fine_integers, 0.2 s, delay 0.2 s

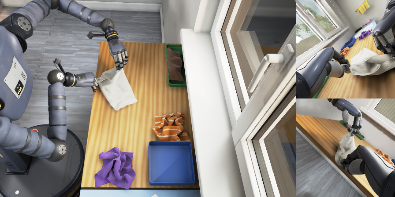R 353 189 780, 19 22 -96, 90 34 26, 0, tips 14 46 123, 21 51 126, 2 48 125, -13 47 122, -28 49 110. L 481 267 839, 22 -50 -84, -33 77 -54, 0, tips 12 -47 121, 22 -51 125, 5 -56 126, -12 -44 120, -28 -49 110. Base. Camera 577 -668 1846, 4 59 -80, 100 0 5
35258,18919,78009,17256,25459,4566,0,1375,4562,12350,2125,5128,12595,238,4755,12547,-1290,4707,12175,-2806,4877,10954,48145,26680,83936,-5812,28478,-8410,0,1178,-4744,12086,2167,-5123,12491,483,-5552,12573,-1195,-4436,12043,-2765,-4925,10965,0,0,0

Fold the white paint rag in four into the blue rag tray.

36139,16577,79744,17245,25271,4499,0,2086,8121,10174,1867,2743,11398,556,3665,11854,-1290,4700,12175,-2785,4959,10949,48132,26260,84794,-6215,28327,-8370,0,1951,-7511,10431,1915,-3225,11527,511,-4364,12006,-1198,-4450,12051,-2771,-4966,10965,1,-1,1
